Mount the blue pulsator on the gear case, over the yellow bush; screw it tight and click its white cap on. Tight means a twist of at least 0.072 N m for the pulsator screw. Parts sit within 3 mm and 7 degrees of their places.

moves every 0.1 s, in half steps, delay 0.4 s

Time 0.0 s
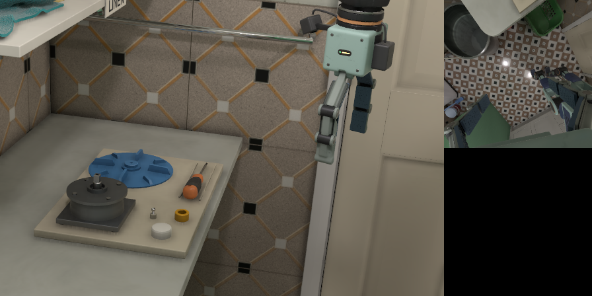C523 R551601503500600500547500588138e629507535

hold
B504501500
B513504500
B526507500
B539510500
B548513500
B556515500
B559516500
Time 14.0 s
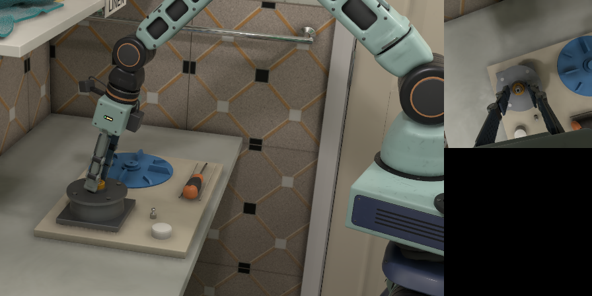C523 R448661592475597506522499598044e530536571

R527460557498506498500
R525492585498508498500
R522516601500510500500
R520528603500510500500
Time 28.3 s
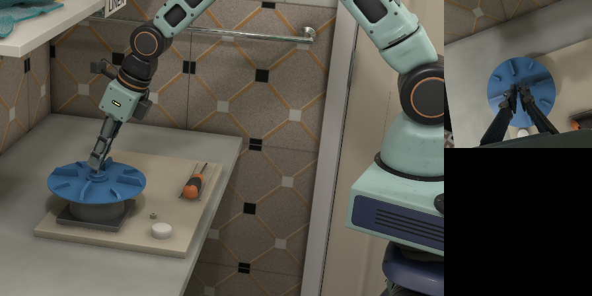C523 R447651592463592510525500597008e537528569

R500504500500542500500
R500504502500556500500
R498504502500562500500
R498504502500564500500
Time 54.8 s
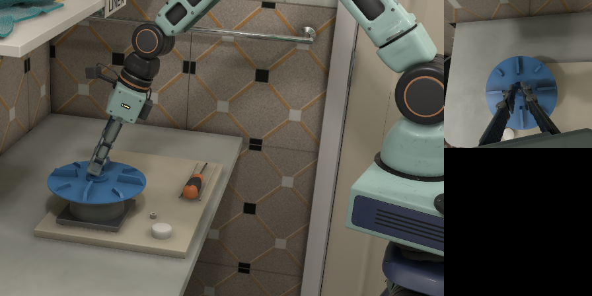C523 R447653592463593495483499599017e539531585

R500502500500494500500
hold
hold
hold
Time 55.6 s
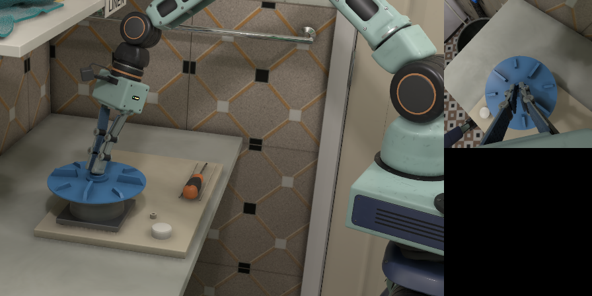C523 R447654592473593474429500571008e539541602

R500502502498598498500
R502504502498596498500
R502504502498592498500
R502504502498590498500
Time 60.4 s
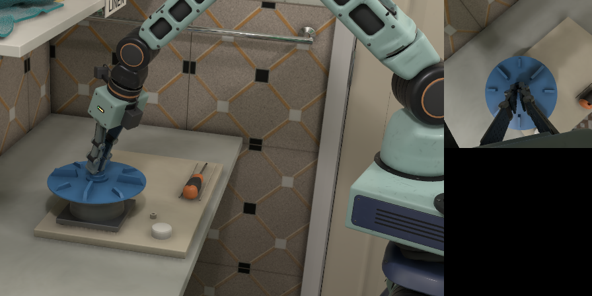C523 R447654592470593522559500581007e530534549

hold
hold
R500500502500500500510
R500500502500500498509
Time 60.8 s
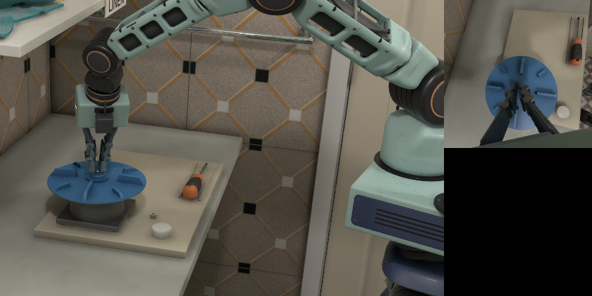C523 R447654592490593536596501527007e524547534

hold
R500502498500500500500
R500502498500498500500
R500502498500478500500
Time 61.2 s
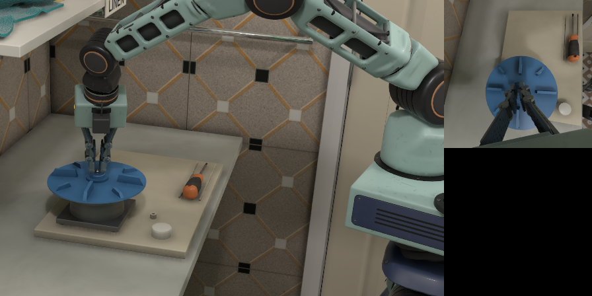C523 R447654592491593537598501520009e524548534

R498500500500450500500
R500500500500422500500
R500502502500402498500
R500502500500398498500
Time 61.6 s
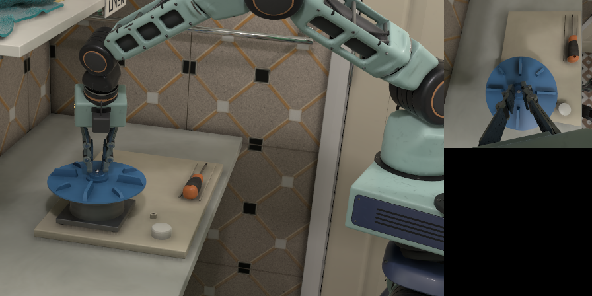C523 R447653592492593537598501520017e523548534

R498502500500402500500
R500502498498406500500
R502502498498408498500
R500502498500406498500e526512633
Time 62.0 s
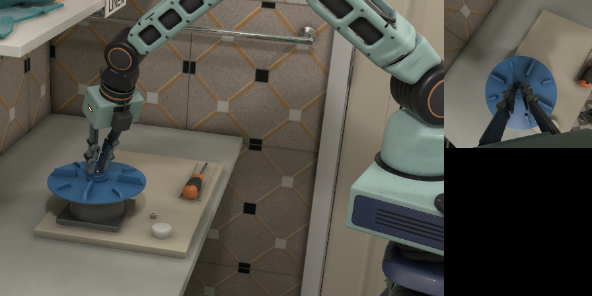C523 R447653592474593528574500567017e529536545

R498502498500398498500
R500502500498396500500
R500502502498412500500
R500504502498434500483
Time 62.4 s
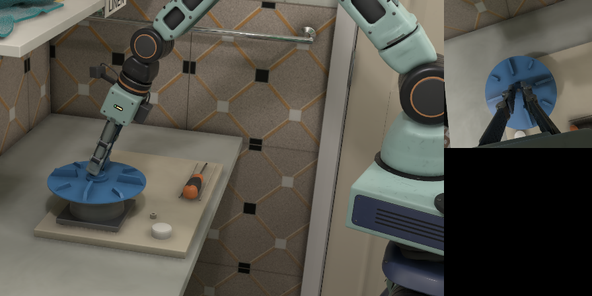C523 R447653592462593504511500599017e536529574

R500504500498462500500
hold
hold
R502502500500506500500
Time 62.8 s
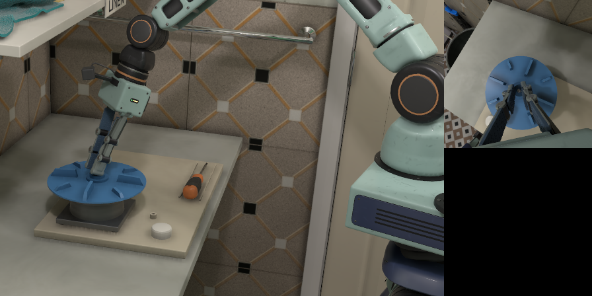C523 R447654592469593479442499582017e540537598

R500502500500528498500
R500502502500554498500
R502502502500578498500
R502502502500594498500
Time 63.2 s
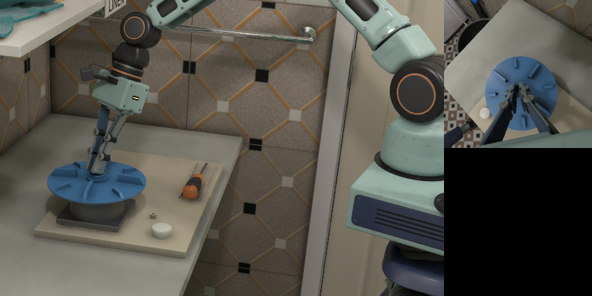C523 R447654592473593473429500571008e539541603

R502504502500598498500
R504504502498594498500
R504504502496592498500
R504504504496592498500
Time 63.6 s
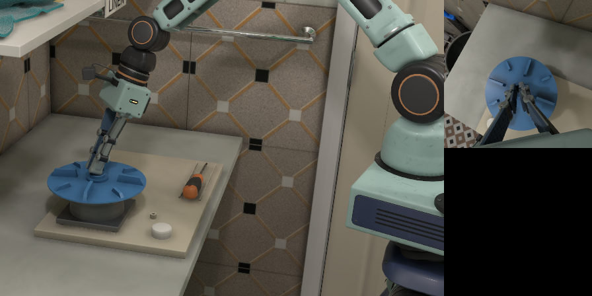C523 R447654592465592485460500592008e540535594

R504504504498594498500
R504504502500600500500
R502502502500596500500
R502502502500584502500
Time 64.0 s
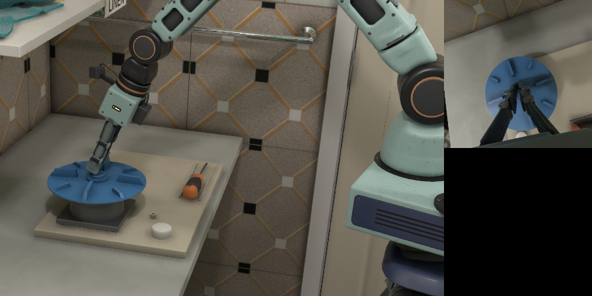C523 R447654592464592512531500595008e534530565

R502502502500564502500
R502502500500538502500
R502500500500518502510
R500500500502506500509
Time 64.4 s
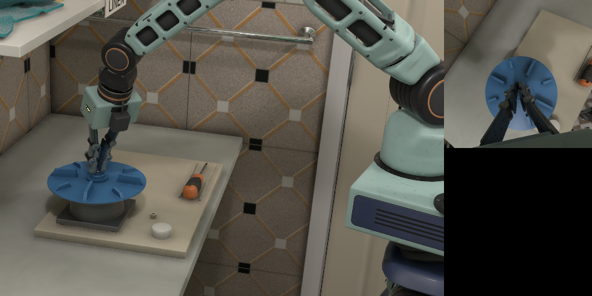C523 R447654592478593531582500558008e527541539

R500502500
R500502498500500500500
R500502500498488500500
R500502498500462500500
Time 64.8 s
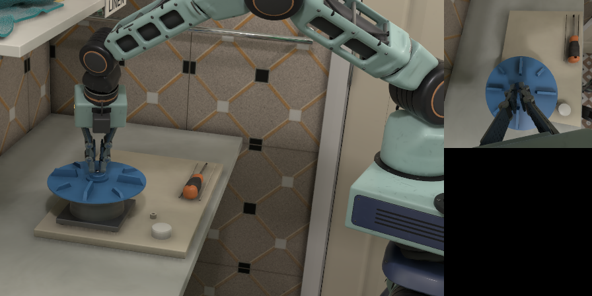C523 R447654592492593537598501520009e523548533

R500500500500432500500
R500502500500408498500
R498502502498398498500
R498502502498400500500
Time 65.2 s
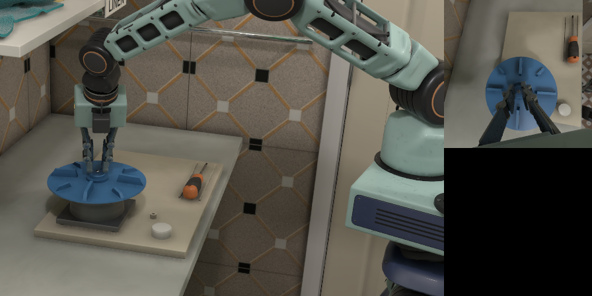C523 R447653592491593537597501523017e524548534

R498502500500404500500
R498502498500408500500
R500502496500408498500
R500502500498402498500
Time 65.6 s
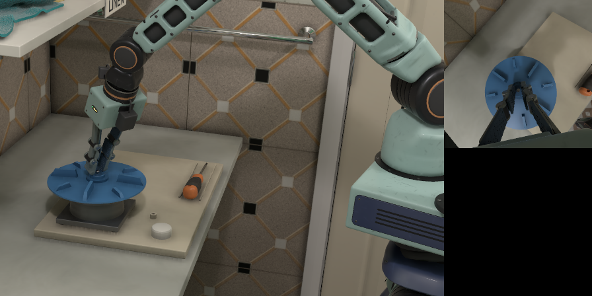C523 R447653592474593527573500569017e530534549

R500502500498394500500e520542631
R500502502498404500500
R500504500498422500483
R500504500498450500500
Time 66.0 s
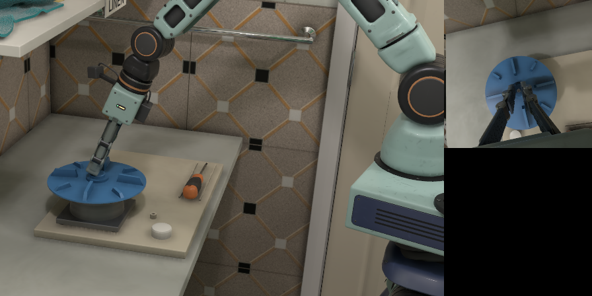C523 R447653592462593501501499600017e537530578

hold
R500502500500496500500
hold
hold
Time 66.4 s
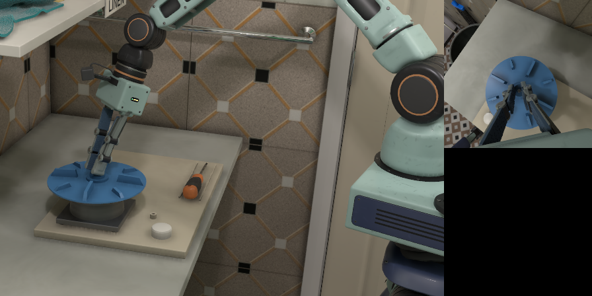C523 R447654592471593477436500577017e539539599

hold
R500502500500518500500
R500502500500546500500
R500502500500574500500
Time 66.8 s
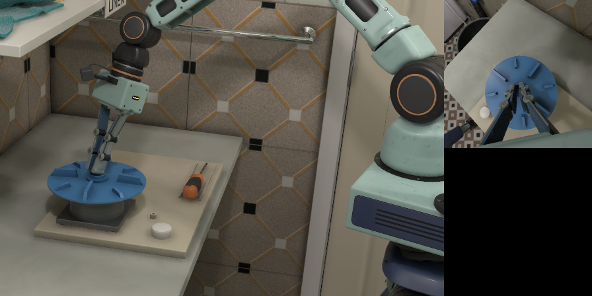C523 R447654592474593474429500571007e539541602

R500502500500596498500
R500502502498600498500
R500504502498596498500
R500504502498594498500
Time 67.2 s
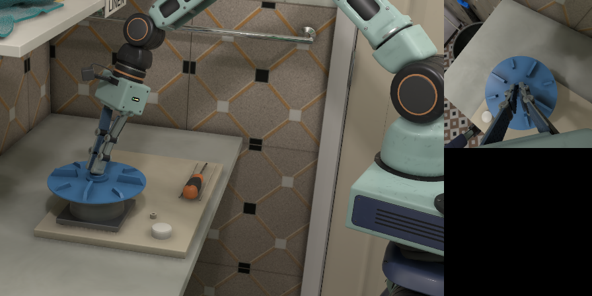C523 R447654592469593478441499581007e540538598

R502504502498592500500
R502504504498592500500
R502504504498598500500
R500502504498604500500
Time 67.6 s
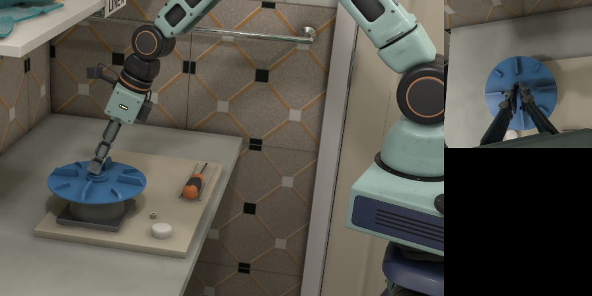C523 R447654592462592504510499599007e536530574

R502502504500594502500
R500502502502572502500
R500500502502542502500
hold
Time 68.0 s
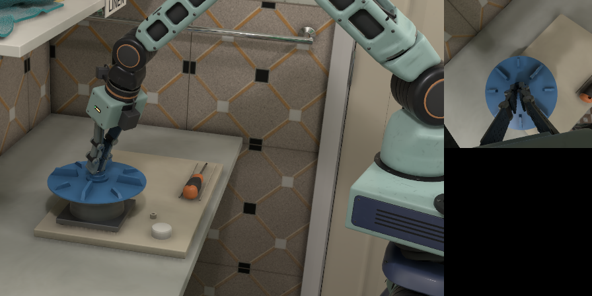C523 R447654592474593527573500568007e529536545

hold
R500500502500500500510
R500500502500500500509
hold
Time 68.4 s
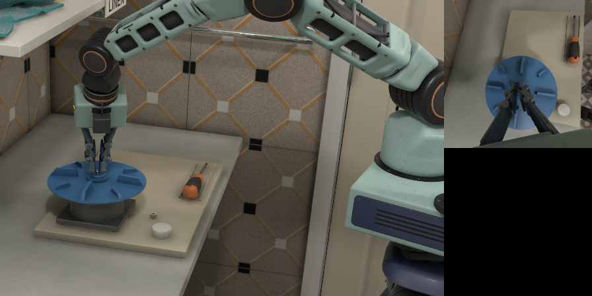C523 R447654592492593537598500520007e523549533

hold
R500502500500498500500
R500502500500478500500
R500502500500450500500
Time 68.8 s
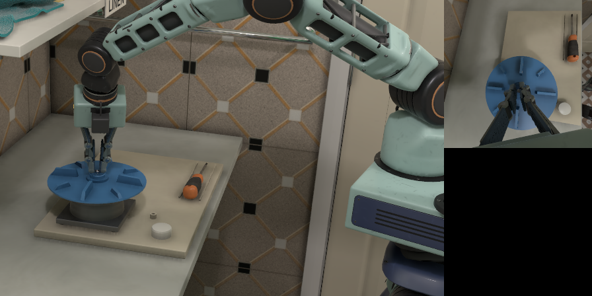C523 R447653592492593537598501519013e523549533

R500502500500422500500
R500502500500402498500
R500502500500398498500
R498502500500402500500
